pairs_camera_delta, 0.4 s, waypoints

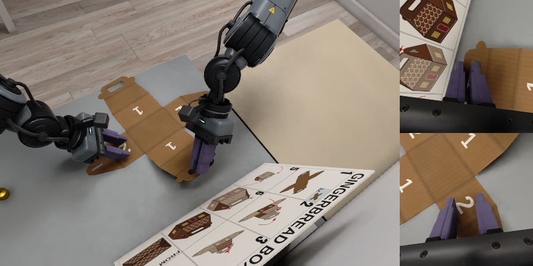R -189 34 719, 54 25 81, 28 85 -45, 30. L 0 72 664, -22 91 34, -65 -40 65, 11. Base. Camera 681, 13 -49 -86

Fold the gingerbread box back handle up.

R: position x=-1 y=+0 z=+3 rotation rx=+0.0 ry=-0.3 rz=+0.2 | L: position x=+6 y=+26 z=+25 rotation rx=+11.8 ry=-8.1 rz=+6.5 grip=+9 | base forward=+0 left=+0 turn_left=+0.0
